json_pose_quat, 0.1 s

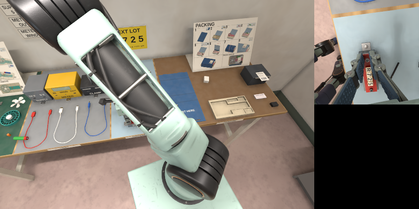R 395 122 53, 1 0 -100, 100 -4 1, 15. Base. Camera -14 110 754, 52 -19 -83, -35 -94 0
{"arm": {"position": [0.395, 0.122, 0.053], "rotation": [0.001, 0.723, 0.691, 0.003], "gripper": 0.015}, "base": [0.000, 0.000, 0.000]}

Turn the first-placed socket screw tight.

{"arm": {"position": [0.392, 0.121, 0.053], "rotation": [0.004, 0.534, 0.846, 0.005]}}
